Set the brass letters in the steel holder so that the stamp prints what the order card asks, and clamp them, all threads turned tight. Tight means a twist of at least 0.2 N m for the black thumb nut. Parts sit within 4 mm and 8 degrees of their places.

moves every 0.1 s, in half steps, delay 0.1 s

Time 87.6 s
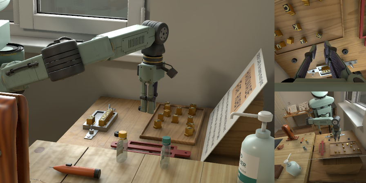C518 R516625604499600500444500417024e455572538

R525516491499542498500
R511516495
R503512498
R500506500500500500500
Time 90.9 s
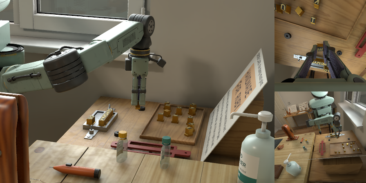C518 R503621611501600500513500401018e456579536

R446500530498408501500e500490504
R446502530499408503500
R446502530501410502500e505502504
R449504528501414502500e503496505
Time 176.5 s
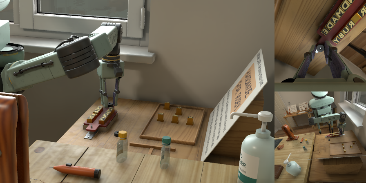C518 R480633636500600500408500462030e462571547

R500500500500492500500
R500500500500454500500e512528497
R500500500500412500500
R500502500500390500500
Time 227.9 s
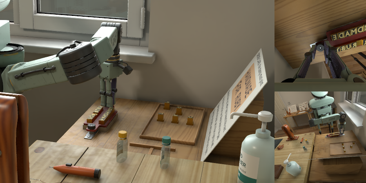C518 R479632636500600500444500417025e464575547

R500500500500526500500e500500500
R500500500500518500500e506512501
R500500500500514500500
hold
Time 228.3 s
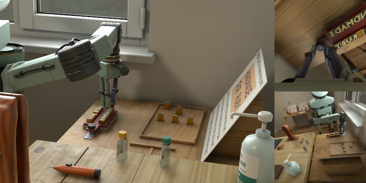C518 R479632636500600500429500430024e464574547

hold
R500500500500502500512
hold
hold
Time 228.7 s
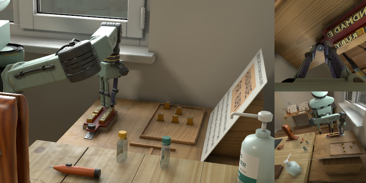C518 R479632636500600500427500432024e464574547

hold
R500498500
R500480500
R500460500500500500524
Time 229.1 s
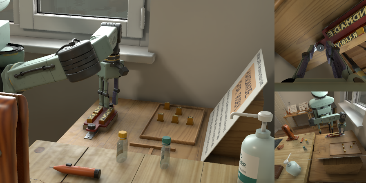C518 R479632636500600500426500432036e464574547

R500438500e494482506
R500424500
R500418500
R500418500
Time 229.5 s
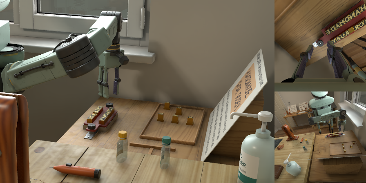C518 R479621636500600500426500432047e462570547

R500430500
R500448500
R501472502
hold
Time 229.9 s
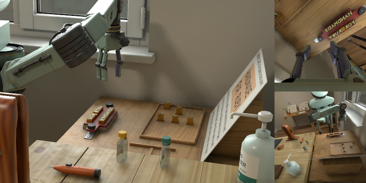C518 R479606636500600500426501432060e460564549

R500500500
hold
hold
hold
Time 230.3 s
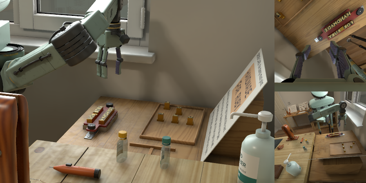C518 R479605636500600500426500432060e460563550

hold
hold
hold
hold
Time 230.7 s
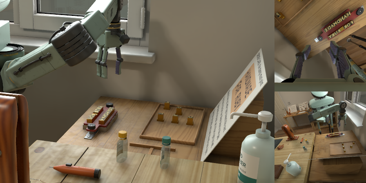C518 R479605636500600500426500432060e460563550

done
